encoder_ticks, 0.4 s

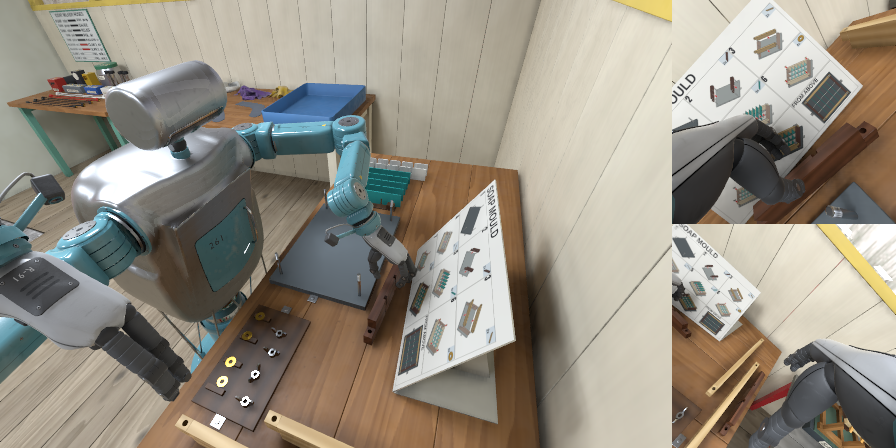R joints 113 72 -41 110 90 -115 34, 415 -387 367, 0 0 -100, 100 0 0, 96, tips 15 -12 123, 21 106 124, 4 106 125. L joints 105 22 -95 99 56 -77 78, 580 41 90, 0 1 -100, -100 8 0, 42, tips 16 -20 124, 21 -75 125, 4 -78 125. Torso joints 213. Base. Camera 688 -450 660, -33 70 -63, 92 38 -7
3337,2863,1579,3294,3075,737,2440,96,15,-12,123,21,106,124,4,106,125,3248,2297,969,3174,2686,1175,2936,42,16,-20,124,21,-75,125,4,-78,125,213,0,0,2048

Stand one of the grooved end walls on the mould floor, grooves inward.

3337,2864,1579,3294,3075,737,2440,96,15,-12,123,21,106,124,4,106,125,3240,2300,965,3179,2674,1180,2942,44,16,-17,124,21,-77,125,4,-77,125,213,0,0,2048
